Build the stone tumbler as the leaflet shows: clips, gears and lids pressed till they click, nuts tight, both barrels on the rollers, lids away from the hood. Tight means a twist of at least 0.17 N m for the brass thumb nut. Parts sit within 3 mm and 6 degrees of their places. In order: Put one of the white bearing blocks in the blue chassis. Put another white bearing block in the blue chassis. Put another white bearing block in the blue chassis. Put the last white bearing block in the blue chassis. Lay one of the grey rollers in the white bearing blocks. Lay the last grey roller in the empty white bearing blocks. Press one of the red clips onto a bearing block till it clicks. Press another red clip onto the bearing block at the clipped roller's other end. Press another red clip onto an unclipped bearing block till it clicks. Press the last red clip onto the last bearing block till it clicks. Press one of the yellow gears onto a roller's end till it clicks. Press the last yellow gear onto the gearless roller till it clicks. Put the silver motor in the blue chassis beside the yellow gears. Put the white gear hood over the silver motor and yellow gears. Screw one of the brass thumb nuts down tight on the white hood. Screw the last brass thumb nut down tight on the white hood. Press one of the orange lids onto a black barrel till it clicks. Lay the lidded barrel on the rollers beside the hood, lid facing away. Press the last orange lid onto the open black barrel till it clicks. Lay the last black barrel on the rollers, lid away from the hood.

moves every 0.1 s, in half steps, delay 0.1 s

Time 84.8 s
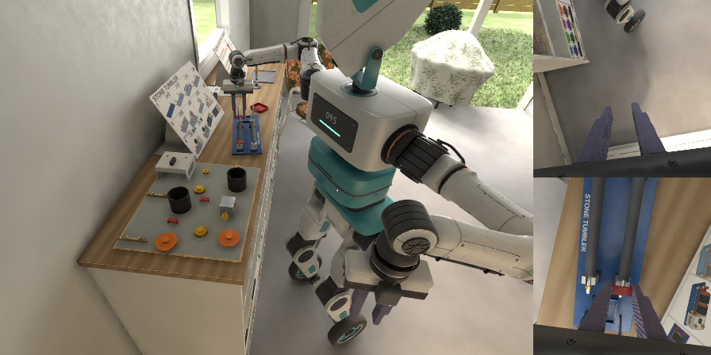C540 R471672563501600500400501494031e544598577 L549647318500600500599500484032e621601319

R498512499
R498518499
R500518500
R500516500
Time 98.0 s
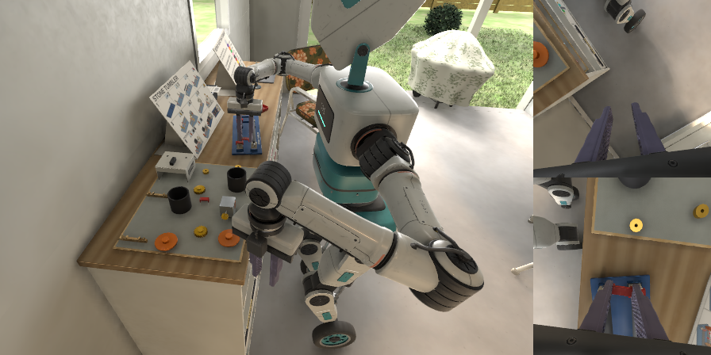C540 R484669512499600500400499508031e522612576 L501647339500600500585500448032e567601313

R534514521500474497500
R519514512500482497500
R506510505500490500500
hold
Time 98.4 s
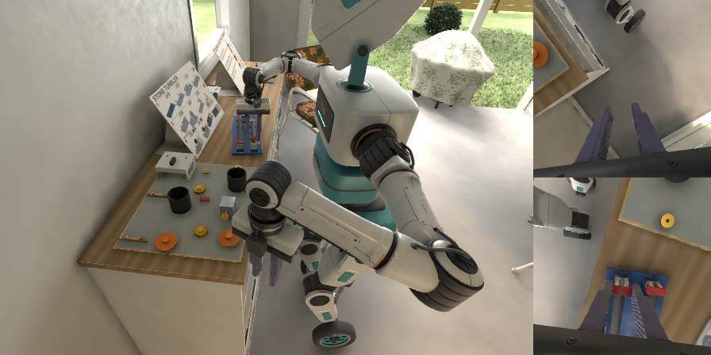C540 R489672515500600500400500493031e527612579 L501647339500600500585500448032e567601313

R500500500
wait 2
R500504500
R500508500
R499512502
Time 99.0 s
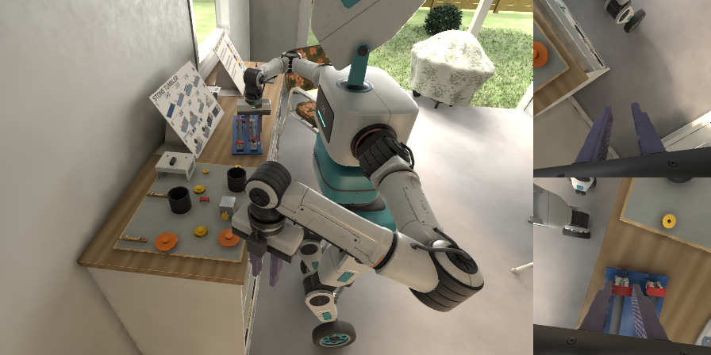C540 R489673515500600500400500493031e528612579 L501647339500600500585500447032e567601313

R499516502
R502516501
R500514500
R500508500
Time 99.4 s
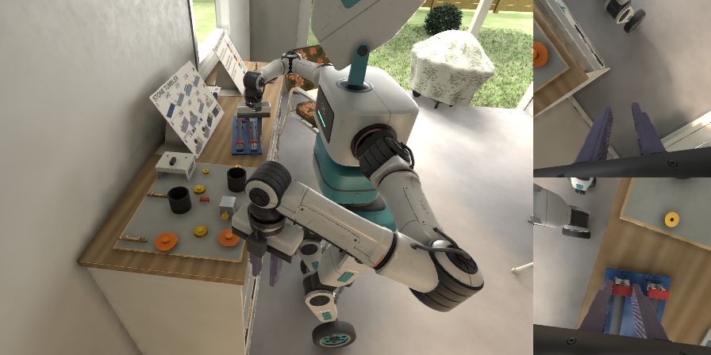C540 R489676515500600500400500493031e528613579 L501647339500600500585500447032e567601313

hold
hold
R500508500
R500512500
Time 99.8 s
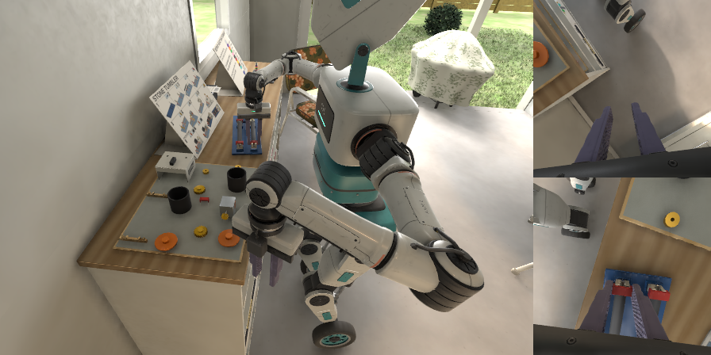C540 R489676515499600500400499493031e528613579 L501647339500600500585500447032e567601313

R500518500
R502526501
R502530501
R500530503
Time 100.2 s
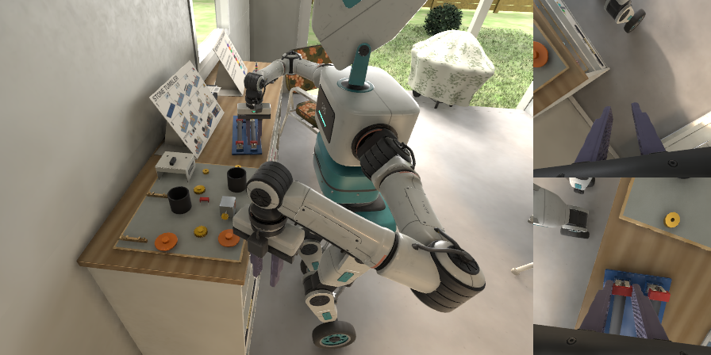C540 R489676515499600500400499493031e528613579 L501647339500600500585500448032e568601313

R500524503
R500518503
R500510503
R500504503
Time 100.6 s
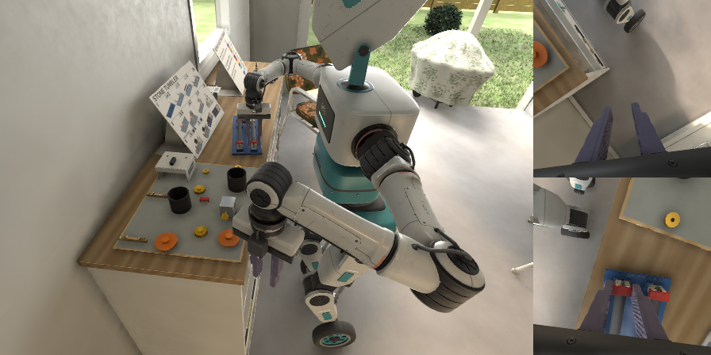C540 R489676515500600500400500493031e528613579 L501647339500600500585500448032e568601313

R499502502
hold
hold
R502502501500502500510
R502502501500502500509
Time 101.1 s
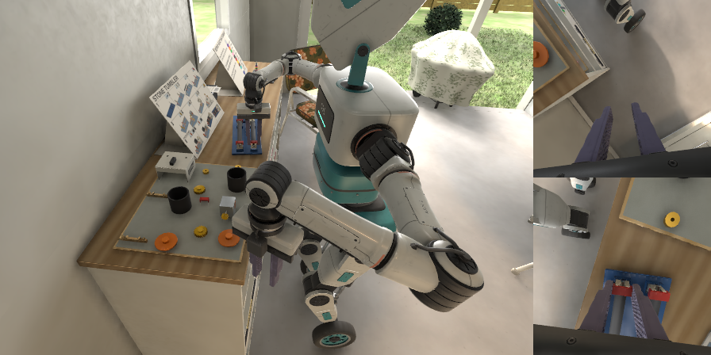C540 R489676515500600500400500493031e528613579 L501647339500600500585500448032e567601313

hold
hold
hold
hold
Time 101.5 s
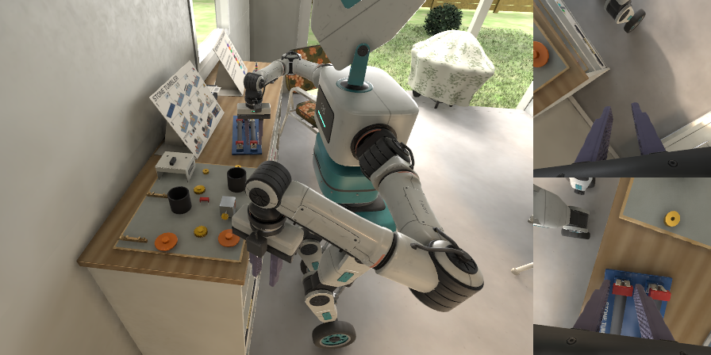C540 R489676515500600500400500494040e528613580 L501647339500600500585500447032e567601313

R500496500
R498482499
R498464499
R495450491
R490442480
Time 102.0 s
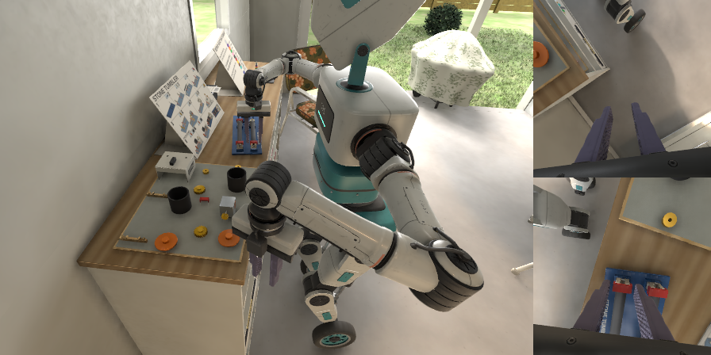C540 R489671515500600500400500494040e527611579 L501647339500600500585500447032e567601313

R476450459498500499500e451486475
R465464437496500499500
R456478420493500499500
R453488410493502499500
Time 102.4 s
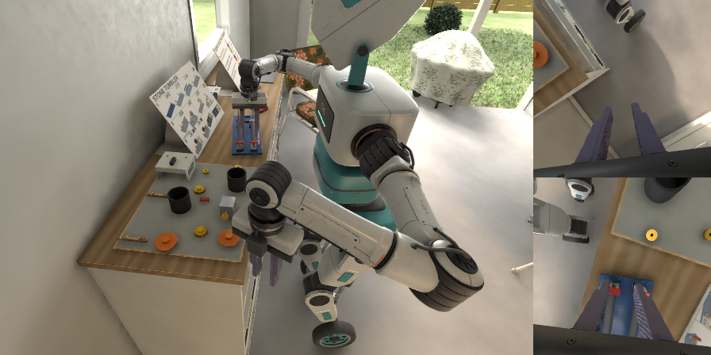C540 R483661504500600497400500494040e513610570 L501647339500600500585500448032e567601313

R451494406493502499500
R448498407492502501500
R448502407492500501500
R450504408492500501500
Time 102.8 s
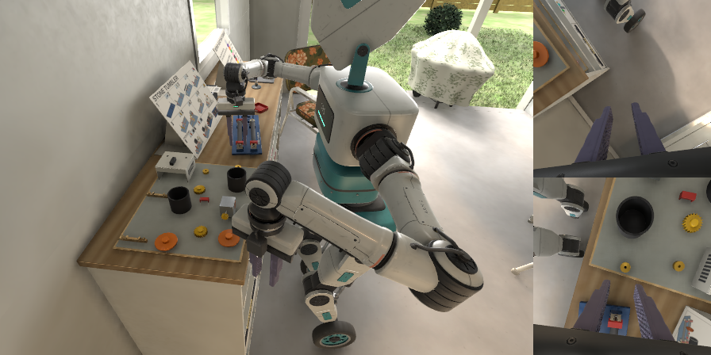C540 R472660484501600492400501495040e499611554 L501647339500600500585500448032e567601313

R450508408492502501500
R450510408493502502506
R450514408493502502500
R450518408490502503500
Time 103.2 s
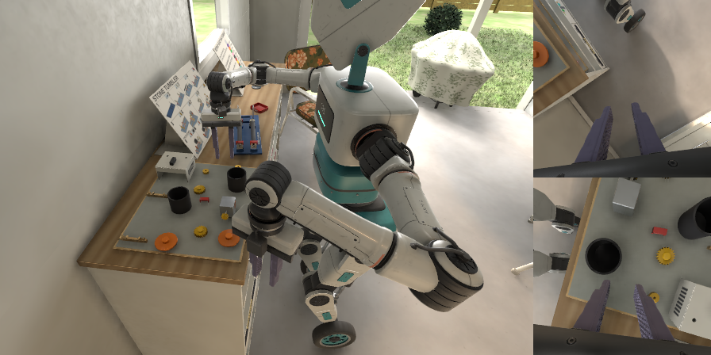C540 R461661463502599487400501496040e490612536 L501647339500600500585500447032e567601313

R450528411490502503500
R451536416492502501500
R460548428493500502500
R467556444495500504500
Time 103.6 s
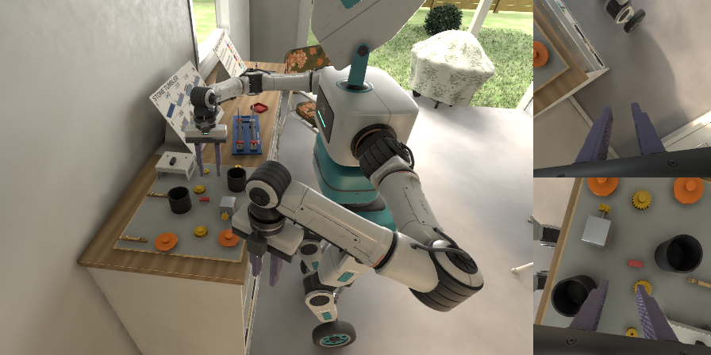C540 R451668444502598482400502497046e487615519 L501647339500600500585500448032e567601313

R481552465
R489544484496500502500
R495526494
hold
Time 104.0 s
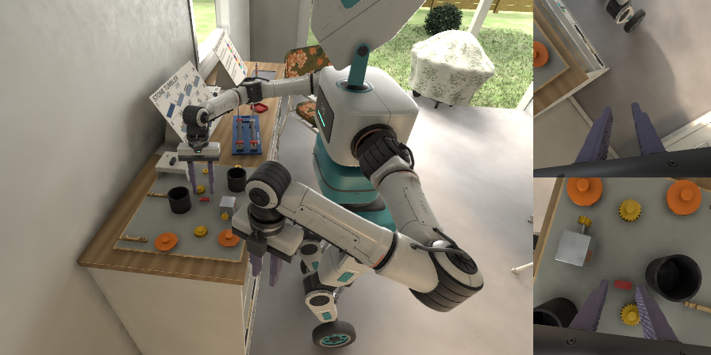C540 R448678437501598479400501497046e487619515 L501647339500600500585500447032e567601313

hold
hold
R499514502500504500500
R500526500500506500500
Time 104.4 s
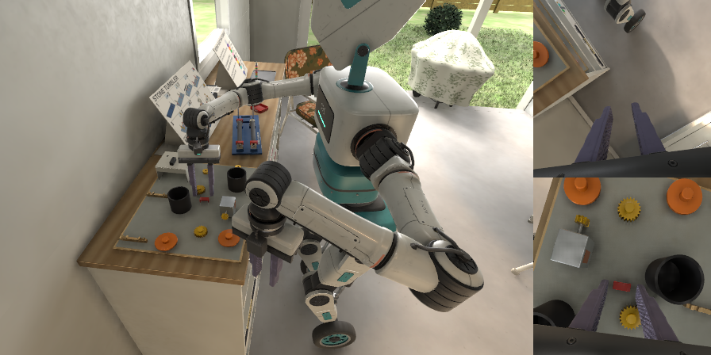C540 R447680437501598479400500498046e487619515 L501647339500600500585500448032e567601313

R500530497
R501526498500504500500
R501516498
hold
